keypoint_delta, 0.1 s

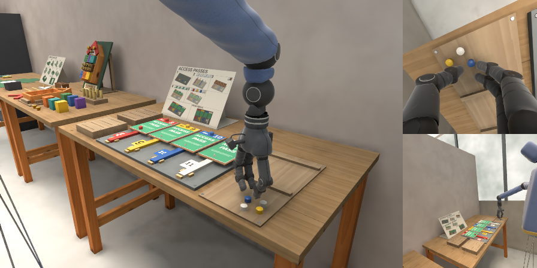R 136 403 667, 0 100 -1, -37 1 93, 24, tips 0 -24 177, 15 22 178, -15 22 178. Base. Camera 444, 0 35 94, 100 1 0

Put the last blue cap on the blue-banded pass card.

R494508498497500494501500505t500499501i500500500m500500500 B500500500
